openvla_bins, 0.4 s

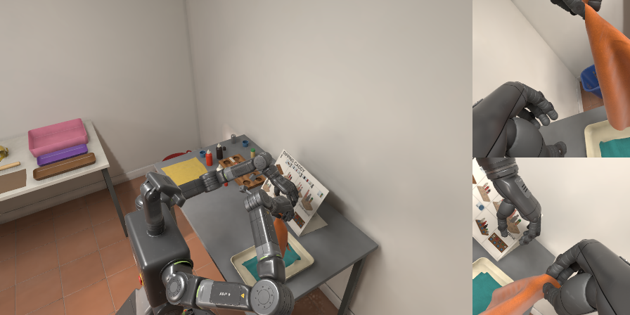R 170 231 1190, 16 73 66, 76 -52 40, 0, tips 16 47 121, 21 58 125, 4 54 123, -13 52 121, -27 54 109. L 222 211 1358, 19 88 44, -71 -18 68, 31, tips 15 -24 124, 21 -70 125, 4 -70 126, -13 -71 122, -28 -72 109. Base. Camera 1281, -2 -81 -58

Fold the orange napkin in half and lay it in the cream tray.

128 128 128 128 128 128 0 128 128 128 128 128 128 128 128 128 128 128 128 128 128 128 123 128 130 131 130 125 88 128 128 128 128 127 128 128 127 128 128 127 128 128 128 128 128 128 128
